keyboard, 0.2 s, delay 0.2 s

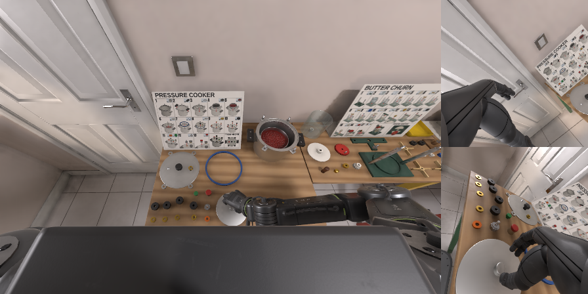R 48 634 113, 0 100 0, -77 0 64, 38, tips 13 15 104, 20 65 106, 5 65 105, -8 34 56, -18 32 50. L -442 152 183, 0 100 0, 0 0 -100, 81, tips 13 11 103, 20 -89 104, 5 -90 105, -9 -33 56, -18 -32 51. Base. Head 0 58. Camera 696, 0 85 53, 100 0 0

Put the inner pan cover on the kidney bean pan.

-
